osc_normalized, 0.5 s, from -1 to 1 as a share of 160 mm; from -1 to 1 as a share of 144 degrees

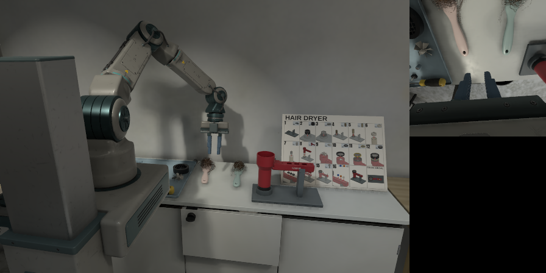R 506 -203 143, -27 0 -96, 2 -100 0, 25. Base. Camera -568 -400 557, 93 20 -31, 21 -98 -2

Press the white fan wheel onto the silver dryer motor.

[0.024, 0.641, -0.285, 0.001, -0.087, 0.000, 0.54, 0.000, 0.000, 0.000]
